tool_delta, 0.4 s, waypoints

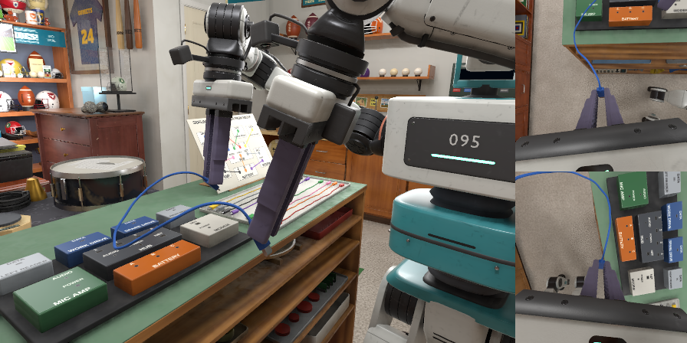R -78 153 598, -11 99 -6, -58 -1 81, 12. L 10 154 371, -31 94 12, 45 4 89, 15. Base. Camera 380, 0 23 97, 100 -1 0

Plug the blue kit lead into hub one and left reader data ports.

R500501500500500500488 L501500500500500500485 B605489373
